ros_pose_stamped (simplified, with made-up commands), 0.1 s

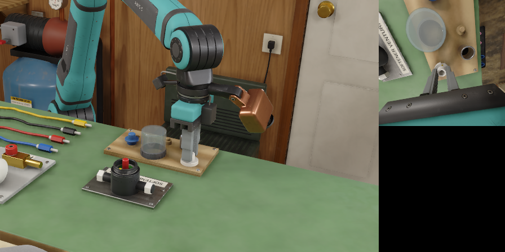R 849 61 35, 0 0 -100, -67 74 0, 20. Camera 1758 -391 566, -81 40 -42, 42 91 6
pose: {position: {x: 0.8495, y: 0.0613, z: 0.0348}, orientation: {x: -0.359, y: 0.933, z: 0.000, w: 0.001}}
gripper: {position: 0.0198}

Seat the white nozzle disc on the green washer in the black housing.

pose: {position: {x: 0.8507, y: 0.0588, z: 0.0454}, orientation: {x: -0.375, y: 0.927, z: 0.000, w: 0.000}}
gripper: {position: 0.0000}
